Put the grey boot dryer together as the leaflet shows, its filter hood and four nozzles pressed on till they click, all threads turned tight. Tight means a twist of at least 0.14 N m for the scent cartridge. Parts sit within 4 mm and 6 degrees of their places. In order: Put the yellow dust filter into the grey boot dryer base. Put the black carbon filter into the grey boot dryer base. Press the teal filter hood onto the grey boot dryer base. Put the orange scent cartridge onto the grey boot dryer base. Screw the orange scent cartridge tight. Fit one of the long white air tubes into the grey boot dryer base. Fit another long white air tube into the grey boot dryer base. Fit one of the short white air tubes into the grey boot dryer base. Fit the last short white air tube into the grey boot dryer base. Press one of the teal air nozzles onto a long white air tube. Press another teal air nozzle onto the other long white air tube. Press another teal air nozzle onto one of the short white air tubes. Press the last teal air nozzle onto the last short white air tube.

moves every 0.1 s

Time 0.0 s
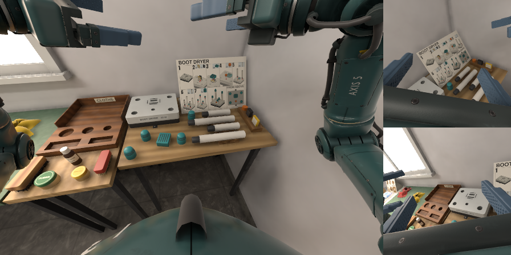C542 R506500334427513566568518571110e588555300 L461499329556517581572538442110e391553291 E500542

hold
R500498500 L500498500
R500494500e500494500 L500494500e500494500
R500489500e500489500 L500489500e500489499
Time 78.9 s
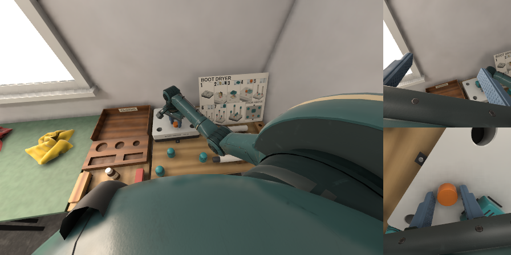C550 R473637370500600503410498543042e524591312 L414496297506517598592538488110e374550229 E468550

R500500500500449498500
R500500500500449498500
R500500500500449499500
R499499500500449499500
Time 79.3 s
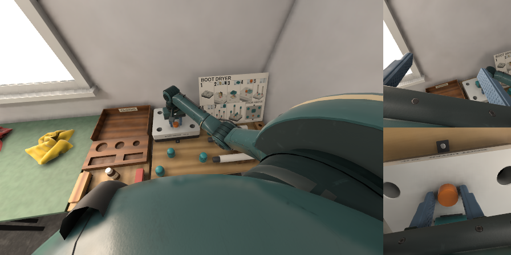C550 R473637370500600503406501467042e528589317 L414496297506517598592538488110e374550229 E468550

R499499500500449498500
R500500500500464499500
R500500500500486500500
hold
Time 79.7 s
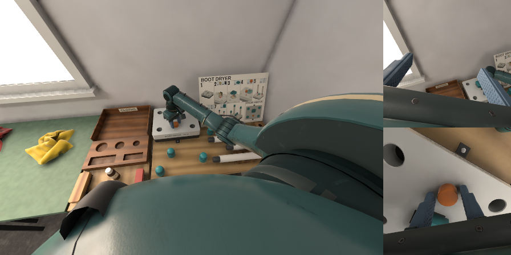C550 R473637370499600503434502425042e531587319 L414496297506517598592538488110e374550229 E468550

R500500500500500500500
hold
R500500500500500500484
hold
hold
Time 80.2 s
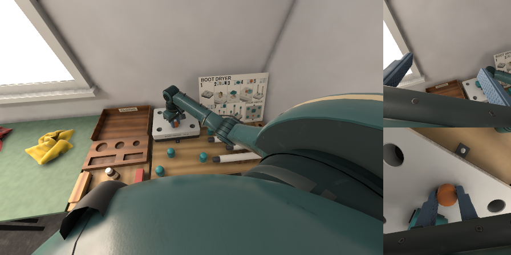C550 R473637369499600503434502424031e531587319 L414496297506517598592538488110e374550229 E468550

hold
R501500501500501500500
R501500501500512500500
R501500501500529501500
R501500501500538501500
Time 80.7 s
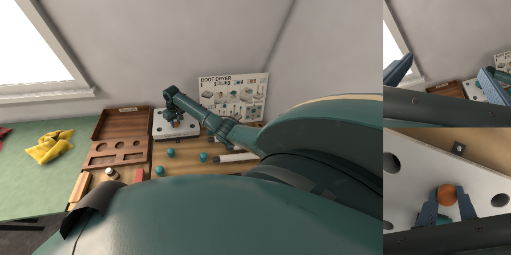C550 R473637369500600503425501434030e530587318 L414496297506517598592538488110e374550229 E468550

R501500501500540501500
R501500501500540502500
R501500501500540502500
R501500501500538502500
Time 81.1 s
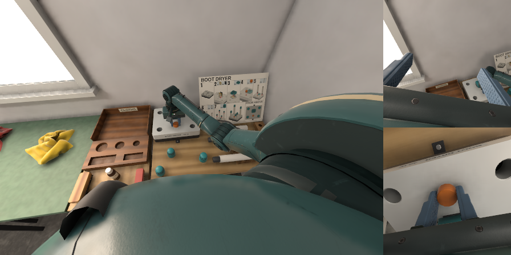C550 R473637369500600503400500495030e526590315 L414496297506517598592538488110e374550229 E468550

R501500501500534502500
R501500501500531502500
R501500501500531502500e497502496
R501500501500531502500
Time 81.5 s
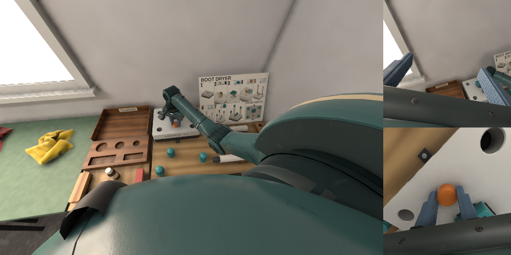C550 R473637370500600503409499542031e524591313 L414496297506517598592538488110e374551229 E468550

R501501500500531501500
R500501499500522501500
R500501500500510501500
hold
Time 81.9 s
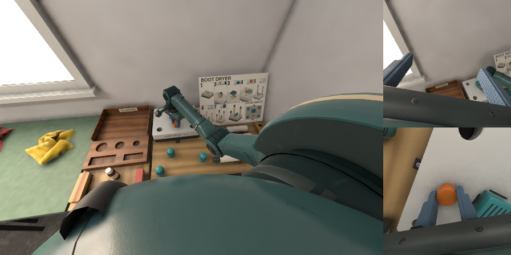C550 R473637370500600503425498566031e522591311 L414496297506517598592538488110e374551229 E468550

hold
R501501500500501500522
hold
hold
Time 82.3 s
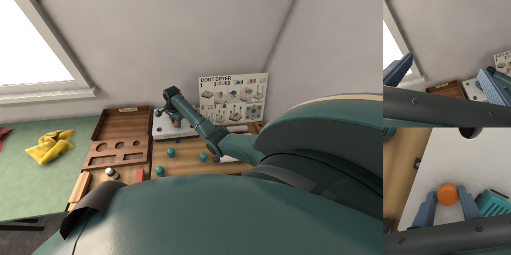C550 R473637369500600503426498567042e522591311 L414496297506517598592538488110e374551229 E468550

hold
R499499500
hold
R499496500
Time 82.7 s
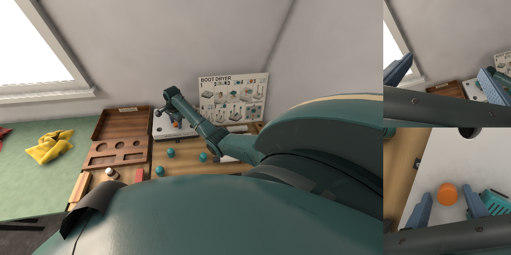C550 R473637369500600503426498568052e522591311 L414496297506517598592538488110e374551229 E468550

R500485500500499501500
R505477499501495501500
R516483497503486501500
R526494496504477501500
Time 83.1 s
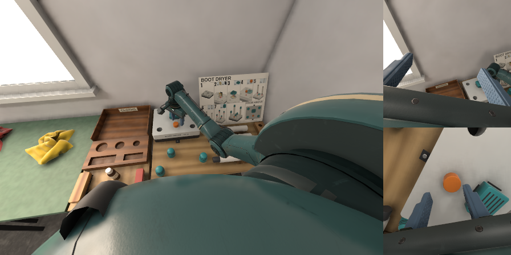C550 R478630369497600506417495556052e526593311 L414496297506517598592538488110e374551229 E468550

R531499496504473501500
R531500496504473501500
R530500495504473502500
R531501495504473502500
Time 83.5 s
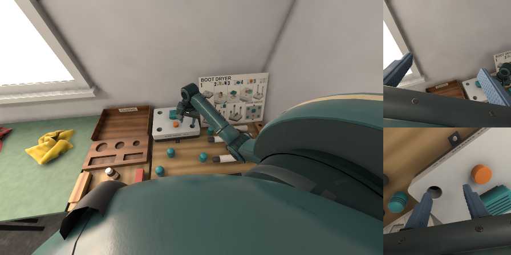C550 R491630367491599510402490516052e543597308 L414496297506517598592538488110e374551229 E468550

R531501496505473501500
R530502496505473501500
R530502495504472502500
R530502495504472502500
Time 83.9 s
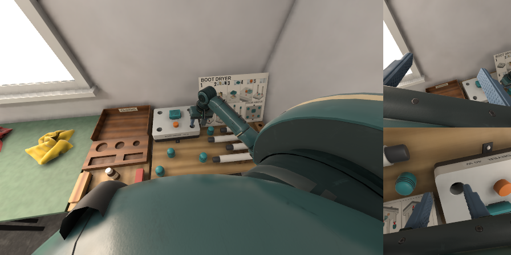C550 R505631365484598512404487474052e561597305 L414496297506517598592538488110e374551229 E468550

R530502495504473501500
R530502495504473501500
R530503494505473502500
R530503494505472502500
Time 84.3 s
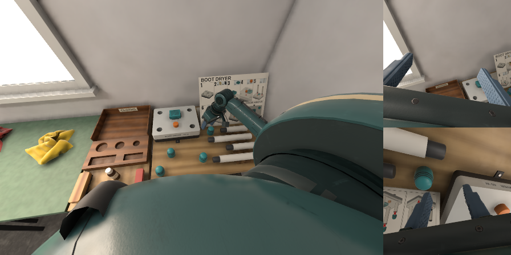C550 R519632362476597511424488437052e578592300 L414496297506517598592538488110e374551229 E468550

R531503495504472501500
R530503495504473501500
R530504494504473502500
R530505493505472502500
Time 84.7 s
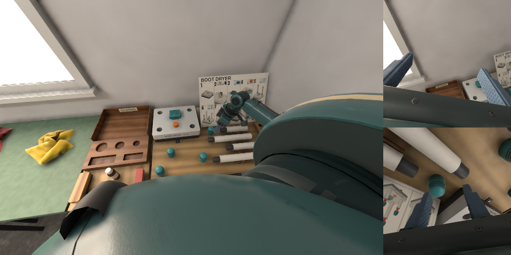C550 R532634360470595505457491410052e591584296 L414496297506517598592538488110e374551229 E468550

R531505494505472501500
R530505494504473501500
R528506494504474501500
R525508494504477501500
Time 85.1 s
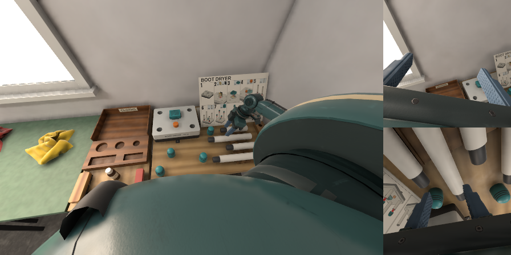C550 R545636357467594499495497400052e600577293 L414496297506517598592538488110e374551229 E468550

R518509496503482501500
R511508498502487501500
R505504498501493500500
R501501499
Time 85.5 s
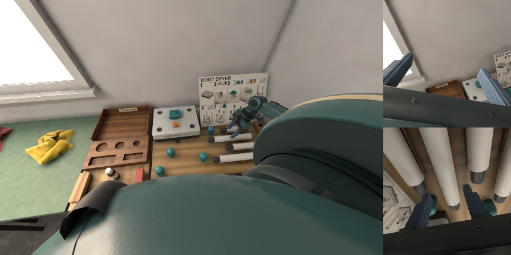C550 R549639356466594496512500401052e602575292 L414496297506517598592538488110e374551229 E468550

hold
hold
R496509499500501500500
R491518498
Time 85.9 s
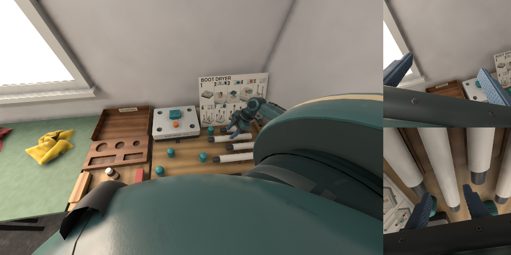C550 R548642355466594496511500401052e601576292 L414496297506517598592538488110e374551229 E468550

R489522498
R490523498500501500500
R493520499
R495514500
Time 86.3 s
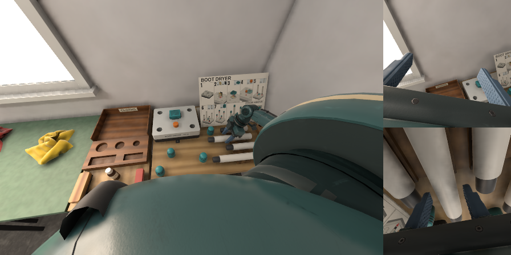C550 R544651355466594496510500401052e597581292 L414496297506517598592538488110e374551229 E468550

R497507500
hold
hold
R500500499500500500472
hold
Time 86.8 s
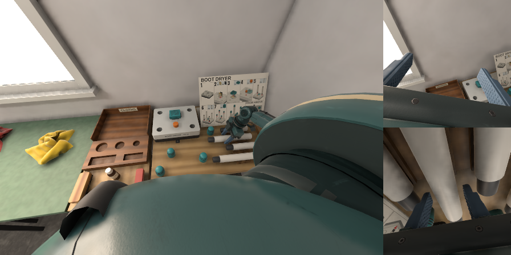C550 R543652355466594496510500401052e596582292 L414496297506517598592538488110e374551229 E468550

hold
hold
hold
hold
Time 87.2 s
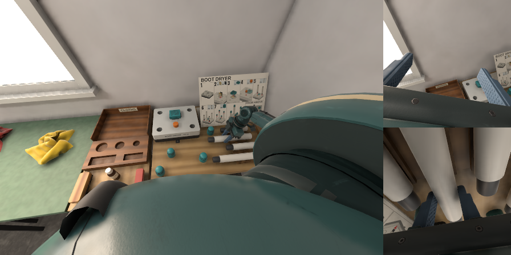C550 R543652355466594496510500401035e596582292 L414496297506517598592538488110e374551229 E468550

hold
hold
R500498500
R500487501501499499500
R500474501503497498500
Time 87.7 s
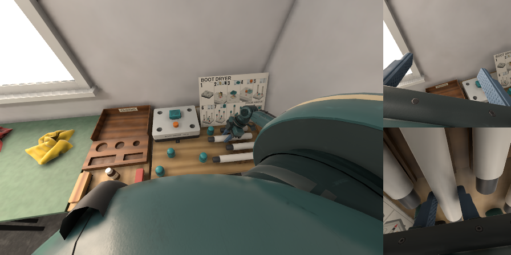C550 R543649355466594497511500401034e597581292 L414496297506517598592538488110e374551229 E468550

R496463503509491496500
R491457506515485494500
R484457510518482492500
R476460512519482492500
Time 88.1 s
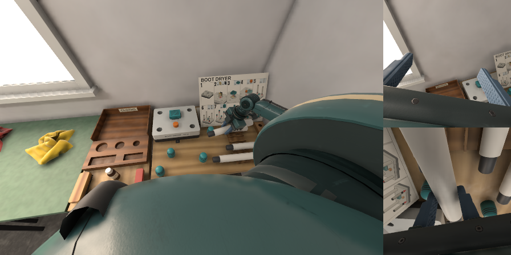C550 R540632358474596510531518407034e602573294 L414496297506517598592538488110e374551229 E468550

R470465515519482492500e493494519
R466469517519482492500e486501522
R462473519519483492500e480507523
R460477519519483492500e475510523
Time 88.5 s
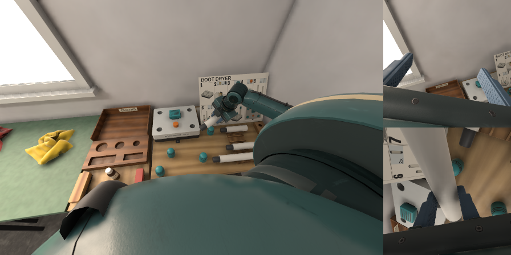C550 R525618365481593532558537427034e597572304 L414496297506517598592538488110e374551229 E468550

R457480520519482492500e471513521
R456483520519482492500e469515519
R456486520519482492500
R455487520519482492500
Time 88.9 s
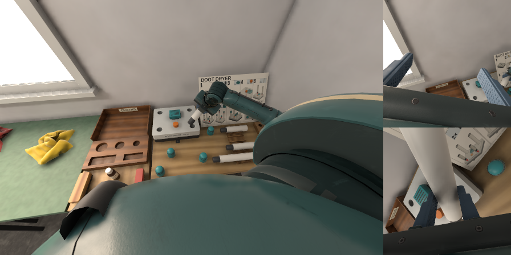C550 R505610374480583553579545459034e583578313 L414496297506517598592538488110e374551229 E468550

R454489520519482492500
R454491520519482492500
R453493520519482492500
R453495520518483492500
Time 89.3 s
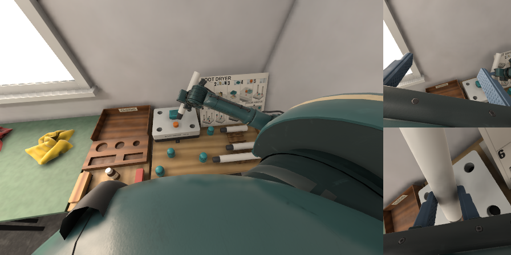C550 R485605383473568568591540496034e569581319 L414496297506517598592538488110e374551229 E468550

R452497519518482492500
R452499519519482492500
R453502518519482493500
R454505518518482493500
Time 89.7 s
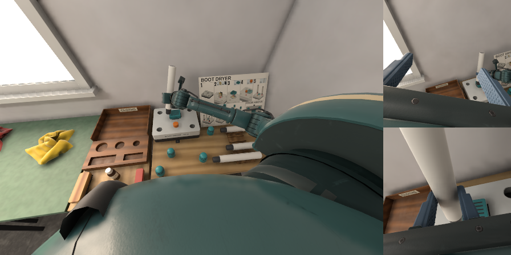C550 R466604390462553576592527527034e556582323 L414496297506517598592538488110e374551229 E468550

R456509516518483492500
R461513514516484493500
R473516510512487495500
R485516506509491497500
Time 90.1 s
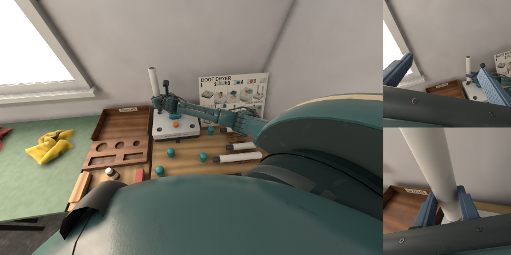C550 R447608397448538577584506554034e544582325 L414496297506517598592538488110e374551229 E468550

R494512502505495498500
hold
hold
hold
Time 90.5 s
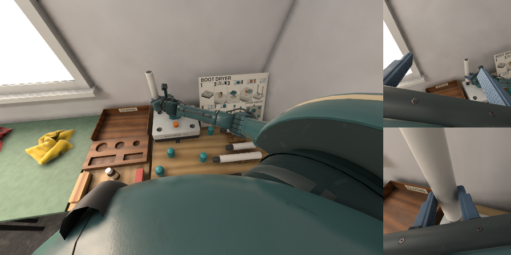C550 R444612398444534575580500560034e543583324 L414496297506517598592538488110e374551229 E468550

hold
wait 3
R501501500
R501502500500500501500
R501504500
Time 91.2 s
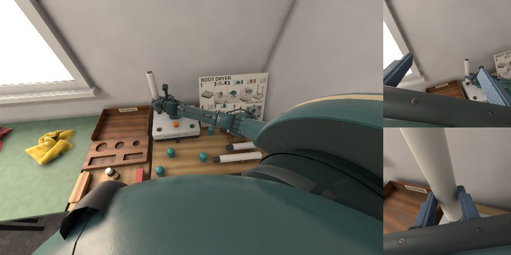C550 R445613398444534575580501559034e543583324 L414496297506517598592538488110e374551229 E468550

R500505500
R500505500
R500505500
R500505500
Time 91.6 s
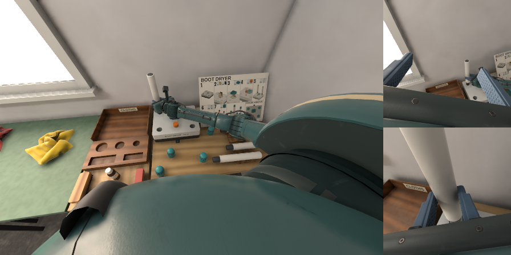C550 R445615398444534575580501560034e542584323 L414496297506517598592538488110e374551229 E468550

R500506500
R500506500
R500506500
R501505500
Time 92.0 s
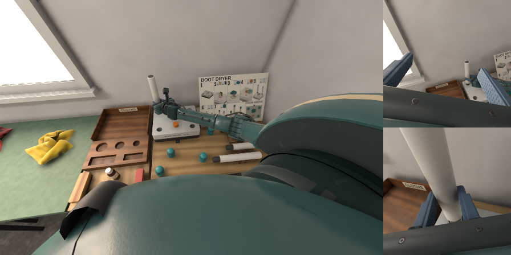C550 R445617398444534575580501560034e541585322 L414496297506517598592538488110e374551229 E468550

R501506500
R500506500
R500506500
R501505500
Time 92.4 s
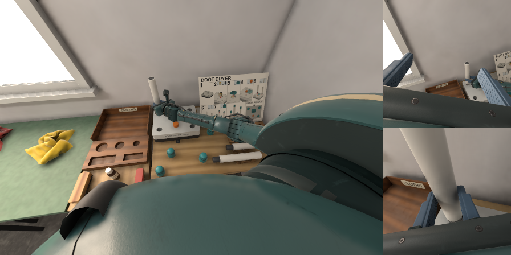C550 R445620398444534575580501560034e541586321 L414496297506517598592538488110e374551229 E468550

R501505500
R501506500
R501506500
R501506500
